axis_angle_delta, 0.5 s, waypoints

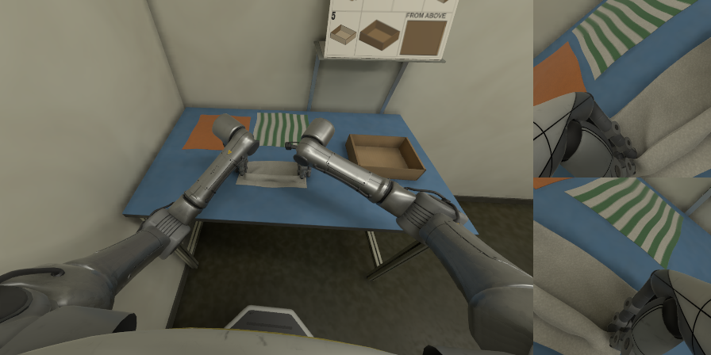R 654 -89 822, -31 0 -95, 95 0 -31, 0, tips 17 42 133, 26 55 136, 5 52 135, -11 51 131. L 654 149 822, -31 0 -95, -95 0 31, 0, tips 16 -36 133, 25 -50 134, 8 -49 134, -11 -51 131. Base. Head 5 50. Camera 133 7 1415, 64 6 -77, 9 -100 0

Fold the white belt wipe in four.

right position: -1.4 0.0 0.0; rotation: 0.02 -1.00 -0.02 7.1; thumb: 0.4 3.3 -1.7; index: -0.8 -2.4 -1.2; middle: 0.0 -1.2 -0.7; ring: 0.0 0.1 0.0
left position: -1.3 0.0 0.0; rotation: 0.00 -1.00 0.00 7.2; thumb: 0.4 -3.2 -1.5; index: -0.6 1.9 -1.0; middle: -0.3 0.8 -0.5
base: 0.0 0.0 0.0
